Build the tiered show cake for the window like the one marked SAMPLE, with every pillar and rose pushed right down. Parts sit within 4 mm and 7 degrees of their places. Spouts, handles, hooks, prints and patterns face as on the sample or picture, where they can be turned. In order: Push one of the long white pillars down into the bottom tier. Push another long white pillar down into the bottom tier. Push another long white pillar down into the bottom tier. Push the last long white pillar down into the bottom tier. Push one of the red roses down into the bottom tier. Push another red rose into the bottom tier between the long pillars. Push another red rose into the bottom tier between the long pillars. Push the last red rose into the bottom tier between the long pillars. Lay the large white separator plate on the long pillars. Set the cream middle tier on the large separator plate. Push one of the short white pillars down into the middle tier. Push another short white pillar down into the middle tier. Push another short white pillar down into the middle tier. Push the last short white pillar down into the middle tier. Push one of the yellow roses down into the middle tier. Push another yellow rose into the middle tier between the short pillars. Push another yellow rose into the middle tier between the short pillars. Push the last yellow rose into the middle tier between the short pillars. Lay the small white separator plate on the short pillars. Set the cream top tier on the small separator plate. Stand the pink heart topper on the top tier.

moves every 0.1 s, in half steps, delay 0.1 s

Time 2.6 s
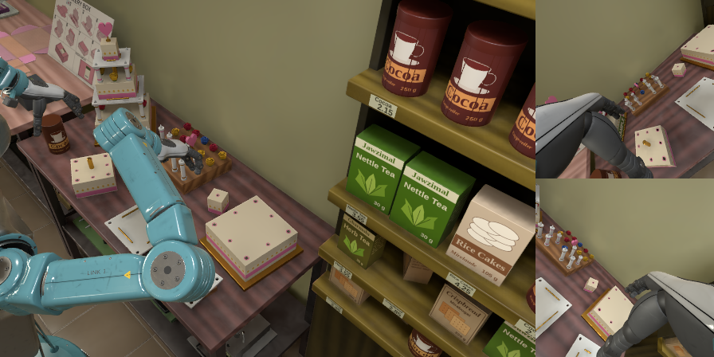C543 R454674438500600500570500572096t515488623i521606624m504606625e471649360 L371679494500600500430500428096t515512623i521394624m504394625e310662526

hold
R500502500 L500502500
Re499496499 Le494498497
Re497492494 Le490494496
R500500500e494486491 L500502500e485492493
Re493484490 Le483490491
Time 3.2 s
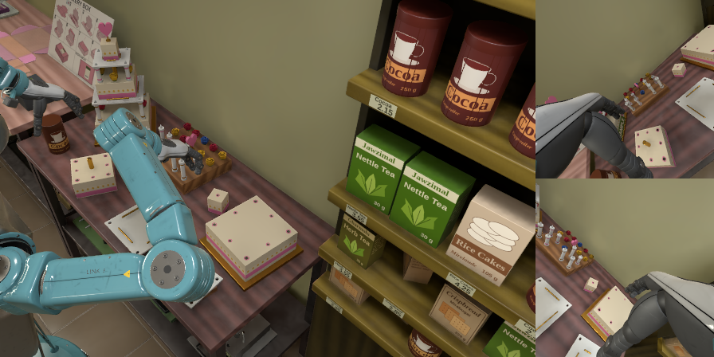C543 R454674438500600500570500572096t515488623i521606624m504606625e471649359 L371679494500600500430500428096t515512623i521394624m504394625e309661525

R501502501e492480489 Le479486490
Re492480489 Le477486488
Re492478489 Le476484487
Re492476489 Le476482487
